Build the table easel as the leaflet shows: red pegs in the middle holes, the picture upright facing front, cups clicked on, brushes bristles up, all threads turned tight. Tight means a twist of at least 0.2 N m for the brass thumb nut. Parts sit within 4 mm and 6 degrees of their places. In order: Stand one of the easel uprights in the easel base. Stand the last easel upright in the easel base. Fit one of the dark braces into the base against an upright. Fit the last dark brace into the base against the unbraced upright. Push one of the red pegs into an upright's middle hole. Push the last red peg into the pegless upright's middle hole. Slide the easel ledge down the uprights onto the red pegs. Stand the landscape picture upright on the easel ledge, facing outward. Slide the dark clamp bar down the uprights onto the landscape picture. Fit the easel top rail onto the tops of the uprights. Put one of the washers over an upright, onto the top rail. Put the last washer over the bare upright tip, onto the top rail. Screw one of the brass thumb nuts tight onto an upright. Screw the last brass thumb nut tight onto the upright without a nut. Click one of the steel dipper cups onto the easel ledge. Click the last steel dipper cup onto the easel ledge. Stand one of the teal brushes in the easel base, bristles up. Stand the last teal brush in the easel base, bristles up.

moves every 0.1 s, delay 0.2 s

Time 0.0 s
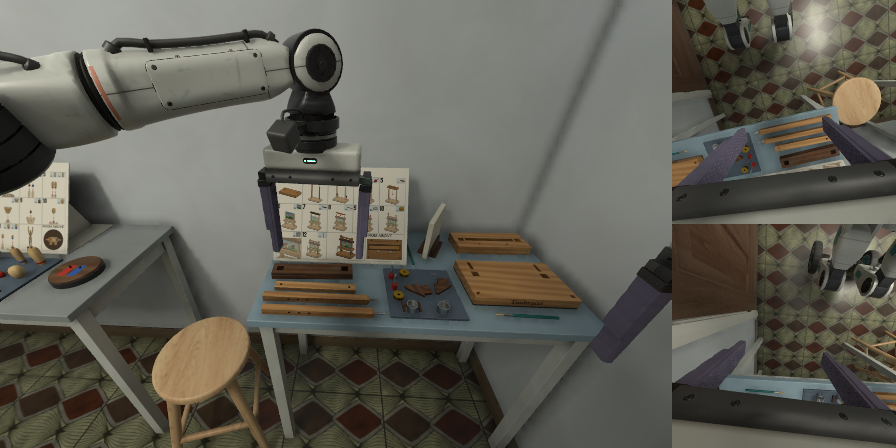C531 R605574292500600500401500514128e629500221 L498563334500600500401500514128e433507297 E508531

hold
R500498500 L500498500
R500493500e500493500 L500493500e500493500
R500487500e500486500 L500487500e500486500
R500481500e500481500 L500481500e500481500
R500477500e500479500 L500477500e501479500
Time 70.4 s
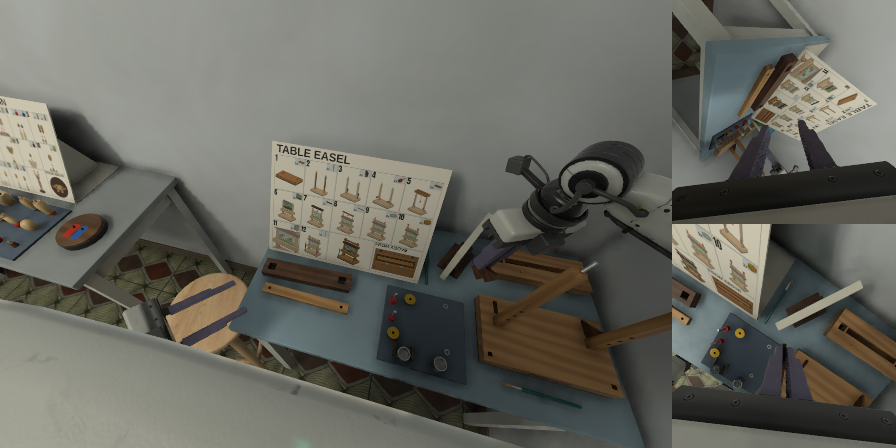C553 R585617311495600507599504516007e627555243 L456625299578521558458448575048e372542262 E514553

R537512487490515499500
R528514487490515499500
R517517487490515499500
R507520488490514499500
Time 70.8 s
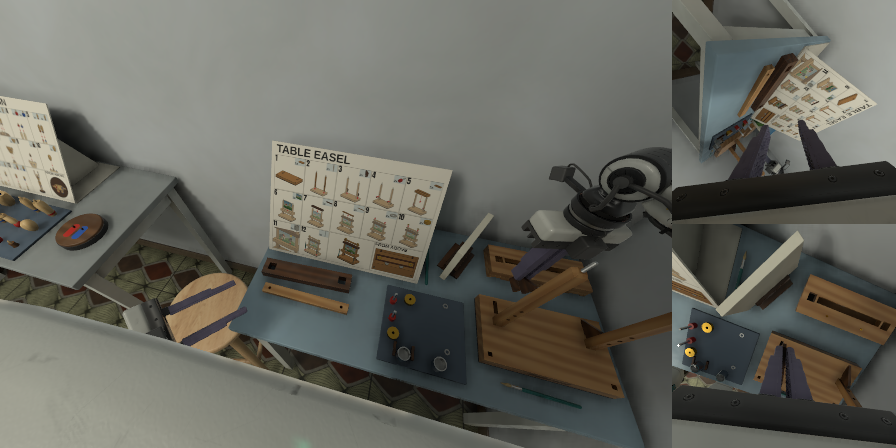C553 R604622306496600494600503493007e630554239 L456625299578521559458448575048e372542262 E514553

R498527491493509499500
R492531497
R493520499500501500500
R497506500
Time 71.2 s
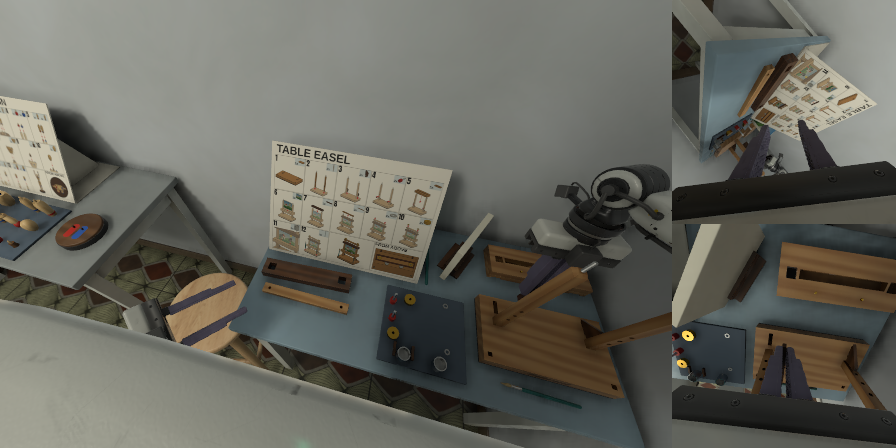C553 R608631301495598480597500474007e627557241 L456625299578521559458448575048e372542262 E514553

R500500500
hold
R499500500
R492502503
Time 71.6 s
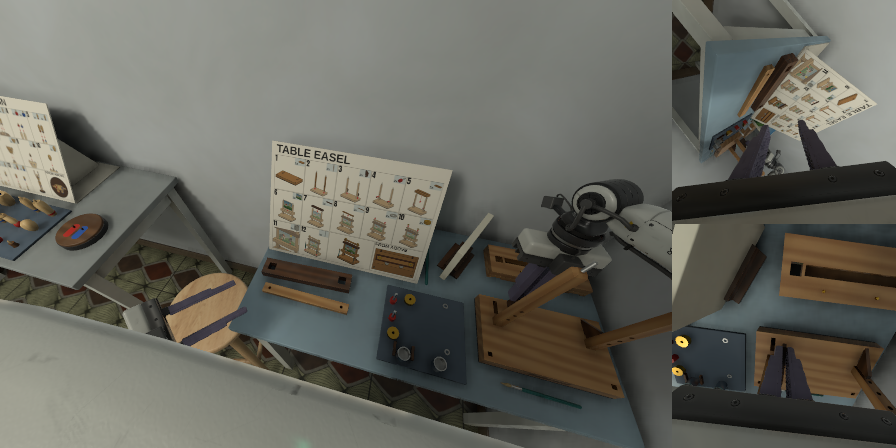C553 R607636301494598480596500473007e626560241 L456625299578521559458448575048e372542262 E514553

R486504505500499500500
R487506503
R491507501
R496507500
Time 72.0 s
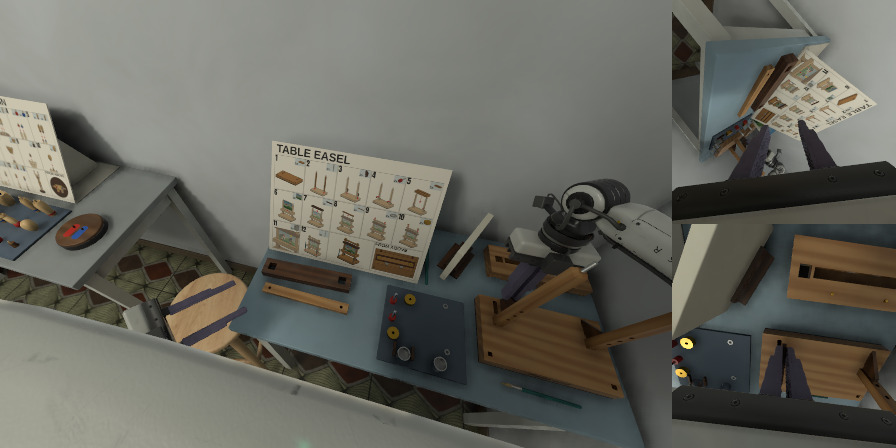C553 R603638302495598480596500474007e625560243 L456625299578521559458448575048e372542262 E514553

R499506500
R500505500
R500505500
hold
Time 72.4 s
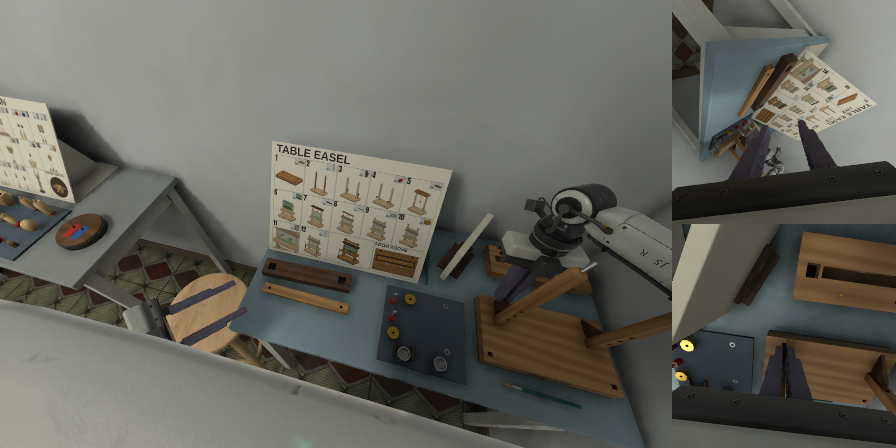C553 R601640302494598480596500474007e624562244 L456625299578521559458448575048e372542262 E514553

hold
hold
R500506500
R500511500
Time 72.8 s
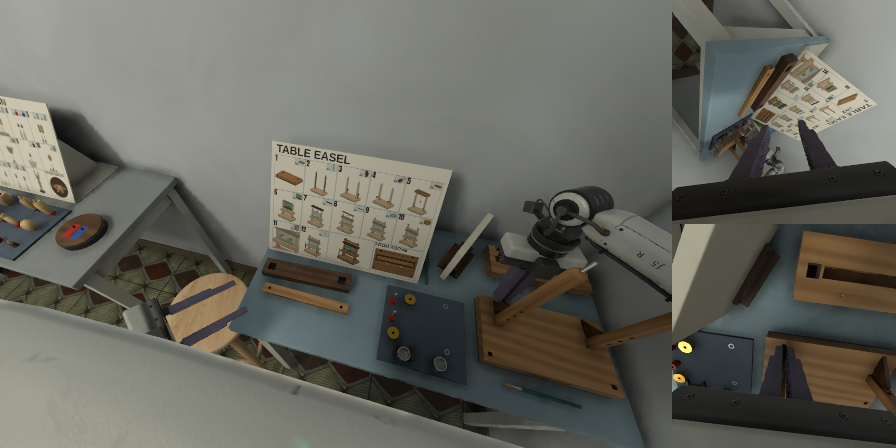C553 R601642302495598481597500474007e624562244 L456625299578521559458448575048e372542262 E514553

R500512500
R501511499500500500513
hold
R500502499
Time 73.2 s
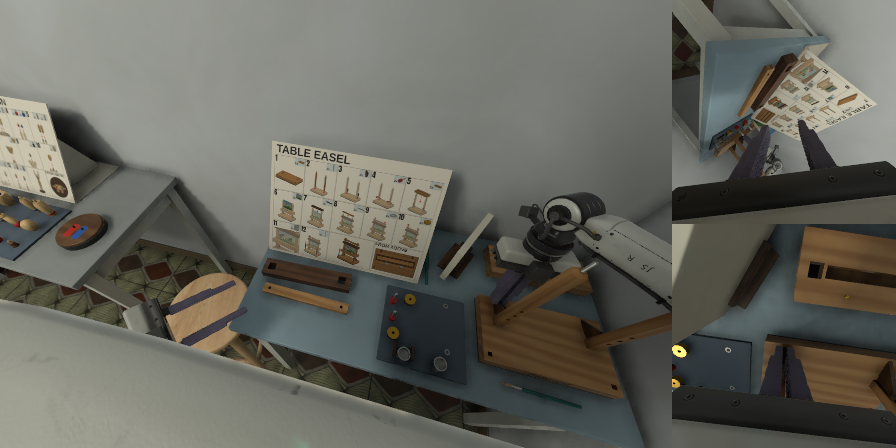C553 R601646302494598480596500474007e623564244 L456625299578521559458448575048e372542262 E514553

hold
hold
R500501501
hold
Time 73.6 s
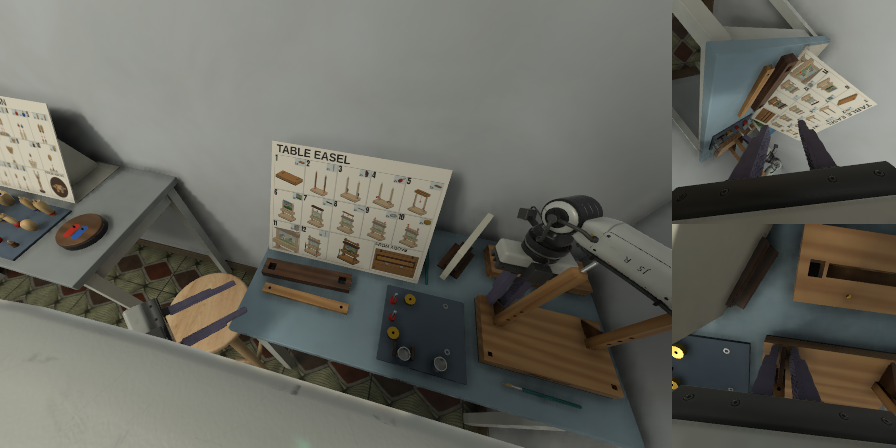C553 R601647302494598480596500474020e623564244 L456625299578521559458448575048e372542262 E514553

hold
R500490501 L502498499504504503500
R500479501 L505496498507508505500
R500475500 L509495498509510507500
R500478499 L514495497511511508500
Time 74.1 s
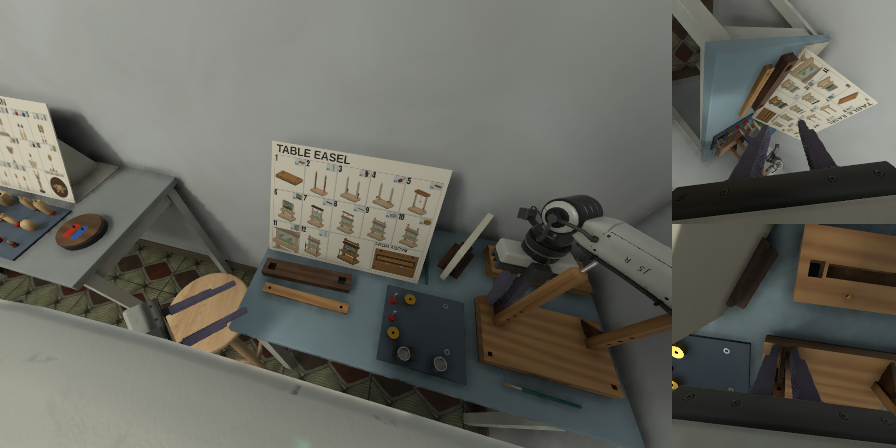C553 R601645302495598480596500474020e623564244 L456625298579521557461446574048e372542262 E514553

R500487500 L521495497512512508500
L525496497511512508497
L528497496511512508500
L530498496511512508495
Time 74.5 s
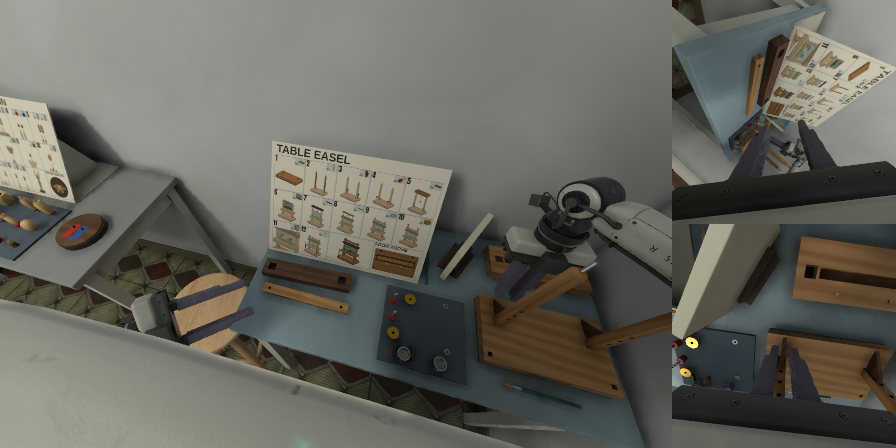C553 R601636302495598481596500474020e625560244 L462622297585522547480430569048e371540262 E514553

L531498496511511508500
L532498497511511508497
L534499497511512508500
L535500497511512508497
